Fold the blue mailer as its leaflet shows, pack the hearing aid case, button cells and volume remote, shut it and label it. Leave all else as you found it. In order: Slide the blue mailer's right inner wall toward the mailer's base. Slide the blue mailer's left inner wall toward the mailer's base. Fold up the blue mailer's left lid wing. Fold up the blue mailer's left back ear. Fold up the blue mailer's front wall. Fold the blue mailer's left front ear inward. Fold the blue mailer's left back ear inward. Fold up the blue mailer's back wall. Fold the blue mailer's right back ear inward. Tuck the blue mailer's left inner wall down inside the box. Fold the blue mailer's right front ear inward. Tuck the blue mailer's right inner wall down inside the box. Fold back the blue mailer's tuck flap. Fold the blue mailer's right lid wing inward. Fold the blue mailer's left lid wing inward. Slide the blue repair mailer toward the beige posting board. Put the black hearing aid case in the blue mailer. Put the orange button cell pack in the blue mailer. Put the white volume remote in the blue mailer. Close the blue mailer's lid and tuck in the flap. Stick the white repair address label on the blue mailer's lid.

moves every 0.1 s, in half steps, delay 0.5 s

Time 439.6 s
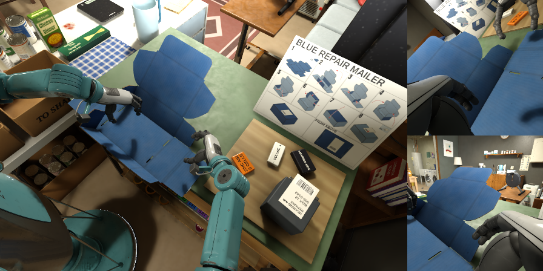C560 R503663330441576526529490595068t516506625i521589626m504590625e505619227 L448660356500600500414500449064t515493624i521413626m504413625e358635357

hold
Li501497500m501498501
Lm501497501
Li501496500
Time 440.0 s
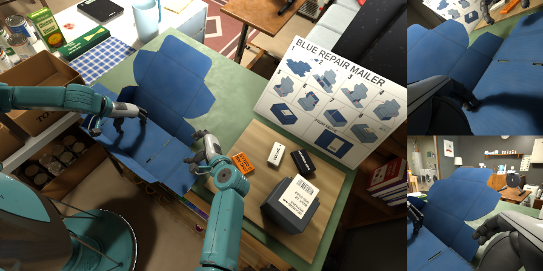C560 R503663330441576526529490595069t515505625i521590626m504589625e505619227 L450676356500600500414500449063t515493624i521415625m504415625e357639352

hold
R502502504 Li501495501m500496502
Lt500499501
hold
Li501494500m500495501
hold
R504502504500502502500i500499500m500499500
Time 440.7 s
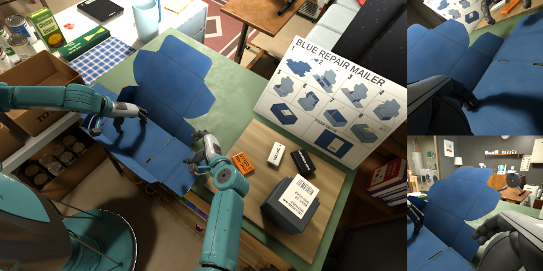C560 R503663330441576526529490595070t515504625i521590625m504589625e505619227 L450676356500600500414500449063t515493624i521415625m504415625e357639352

R529514523506516512500t500501500 Li501494499
R559532553517538524500t500509500i500494500m500496500 Li501493499m500495501
R578546572523554533500t500502500i500497500m500497500
R582550576525558535500t500503500i500496500m500496500 Lt501501499i499500500
R548544571519546528500t500507500i500495500m500497500 Lt501497500i499505501m500499501
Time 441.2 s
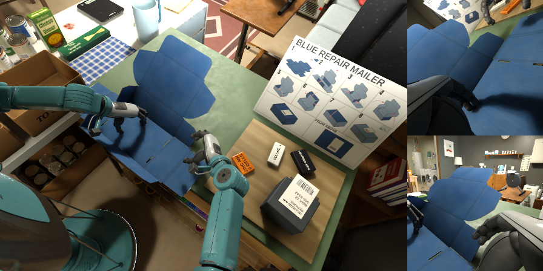C560 R503663330441576526529490595070t515504625i521590625m504589625e505619227 L450676356500600500414500449063t515493625i521415626m504414625e357639352

R502534566510530518500t500498500i501500500m500499500 Lt501491500i499509501m500501501
R467520545504516510500t500501500i500498500m500499500 Lt501489500i499510500m500502500
R452510515498504508500t500498500i500501500e500504486 Lt501490500m501501500
R450498489488494518500 L492530498498500504500t501491500i500508500
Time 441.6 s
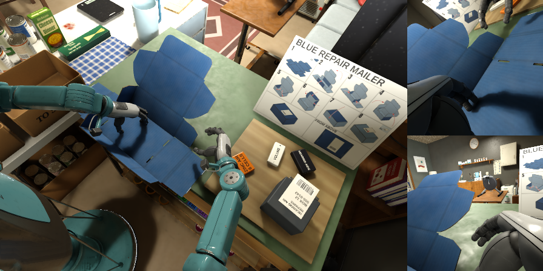C560 R515669342439561551556487582062t515509625i521585625m504586625e500627234 L450676356500600500414499449067t515493625i522408625m504415624e358639353

R455486477479488531500 Lt501493500i500506500m500500501
R454484481469484543500t500500499 Lt501495500i500505500m500499501
R450486495461482549500 Li500504501
R444490509461488549500 Lt501496501m500498501
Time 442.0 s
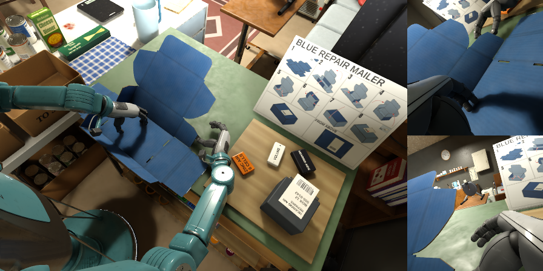C560 R516674353443549566571489569058t515510625i521583626m504584625e492635245 L450676356500600500414500449066t515494624i521410625m504416624e357639353

R440494518465498543500t501498500
R440496520485500522500t502497500 Lt501497500i500503500
R446496517510498496500 Lt501496500
R454496509527496477500 Lt501494500i500505500m500499500
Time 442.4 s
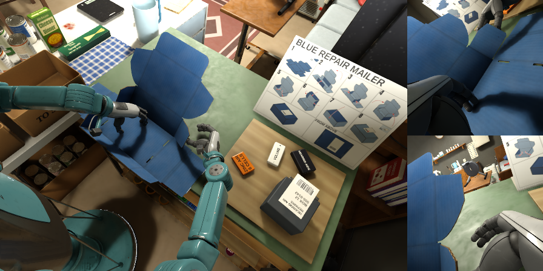C560 R503671349427543553564518575057t514511624i521583626m504583625e498629240 L450676356500600500414500449065t514494624i521411625m504416624e357639353

R462496501533494469500t501499501e491520472 Lt501495500i500504500
R472500495535494465500 Lt501496500
R478504491535494465500 Li500503500m500498501
R480506489535494467500i500499500 Lt501497501
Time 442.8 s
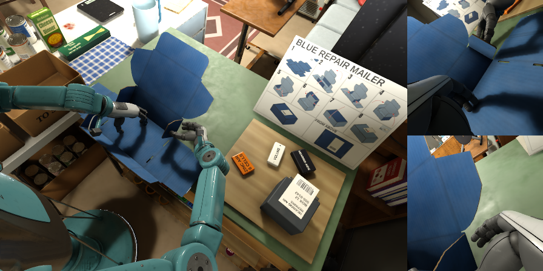C560 R492669351416533543555545571057t514511624i521583626m504583625e501624246 L450676356500600500414500449065t514494624i521412625m504416625e357639353

R480510489537494467500t500501500
R482512490537496467500t500506500i500496500m500498500
R484514490537496467500t500507500
R488520492529498475500i500496500m500497500 Lt501498500
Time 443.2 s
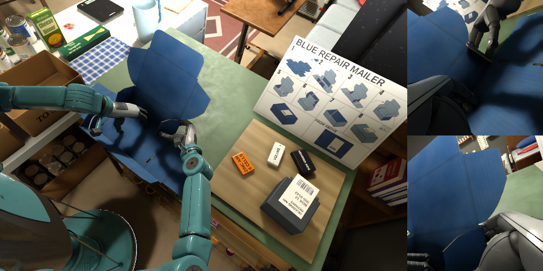C560 R484669352422540548558517580059t516509624i521584625m504583625e499628240 L450676356500600500414500449065t514494624i521411625m504416624e357639353

R492526496518500486500t499505500i500495500m500497500
R496530500508500494500m500497500
R498532502t499501500m500497500
R498526502
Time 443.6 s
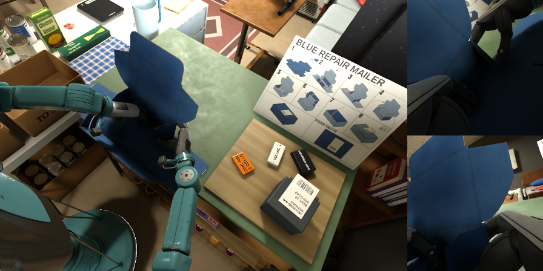C560 R480670349432545558554477581056t516511625i521583625m504582625e488640234 L450676356500600500414500449065t514494624i521411625m504416624e358639353

R498520502t493497500
R498516504498500498500i500498500
R496514504t491495500m500501500
Rt491495500
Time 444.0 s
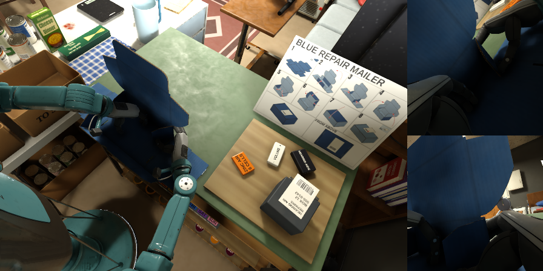C560 R479674348436544563550462578047t519518625i521580626m504579625e476648234 L450676356500600500414500449065t514494624i521411625m504416624e358639353

L492518500
Rt491494500 L494474502
Ri500499500 L494424506496502502500i500503501m500498501
L482386512494504494500t500501500i500500501m500498500
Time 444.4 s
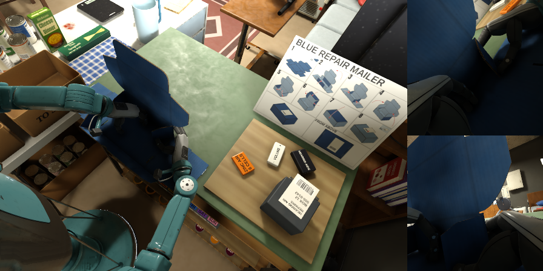C560 R479676348436544563550463578044t523520624i521581626m504577625e475649235 L450676356500600500414500449065t514494624i521411625m504416624e358639353

Rt491495501 L462390517488504490500t500502500i500498500m500498500
L445416523480498485500t500507500i501493500m500493500
L431442530471490477500t500504500i501497500m500497500e410494516
L417472534463478469500t500508500i500493500m500493500e378506497
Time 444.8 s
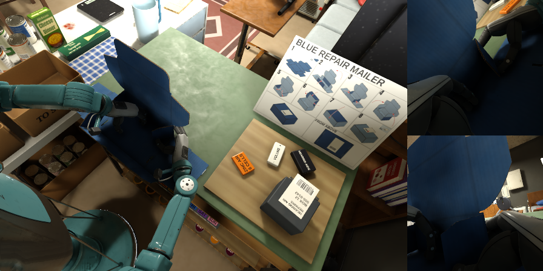C560 R479676349435544562550463578045t524519624i521581626m504578625e475649235 L450672356499600499414498450064t515492624i521414625m504414625e358639353

L409492536457470465500t500504500i500497500m500497500
L407504536455466463500t500506500i500494500m500494500
L407508534455466463500
L407518524457470463500
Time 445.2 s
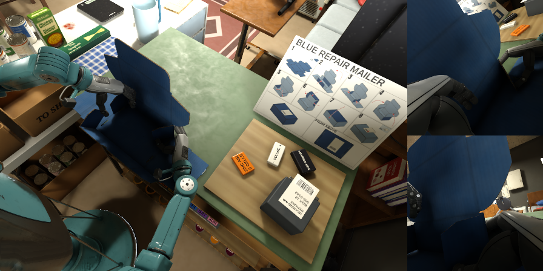C560 R479676349435544562550463578045t524519624i521581626m504578625e475649235 L442652359508599489414501450072t515496624i521409626m504409625e353634359

L404528510459476465500
L404544488467484469500e380468417
L405556468473494471500e398460417
L407564458475498471500e420468414
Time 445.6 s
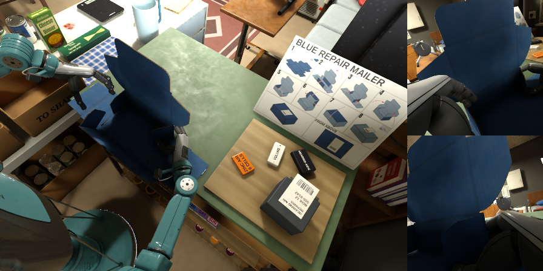C560 R479676349435544562550463578045t524519624i521581626m504578625e475649235 L424649365537586465427504432085t515503624i521403626m504403625e325636356

L413564460479494475500t500497500i500502500m500503500e449494399
L443550469490472482500i500501500m500501500e467506395
L477532477500452490500t500499500m500501500e480502404
L498518482504446494500t500496500i500502500m500502500e507524384
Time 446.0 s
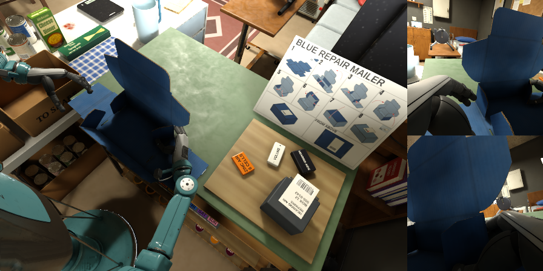C560 R479676349435544562550463578045t524519624i521581626m504578625e475649235 L405654365561563452438500421088t515505624i521402626m504402625e297631341

L502512484504446494500t501484501i499510501m500506500e544550349
L502516486504444496500t500499500i500502500m500501500e579556322
L502522486504440496500e609542315
R496512502 L502528484504438496500t500508499i500496499e632520327
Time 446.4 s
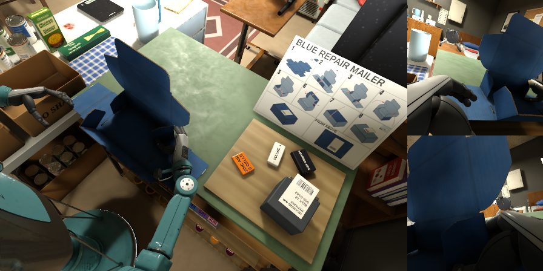C560 R479676349436544562550463578045t524519624i521581626m504578625e475649235 L391665358576547456450501414084t515502625i521403626m504403625e285628321

L502536486500446496500t500507499i500496499m500497500e623504369
L502544492498460496500t500504500e596498420
L498558500494480498500t500506500i500495500m500495500e538506481
L496570506488498498500t500501500i500498500m500499500
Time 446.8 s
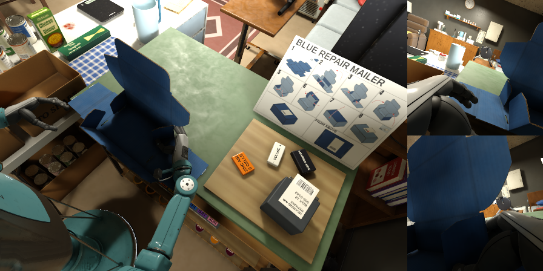C560 R479676349436544562550463578045t524520624i521581626m504578625e475649235 L391668356589545492488505401073t515495625i521408626m504406625e292636291

L505558522t500504500i500496500m500495500
L517536536496504498500i500497500
L527516543500500500500
L531502543502498502500t500501500
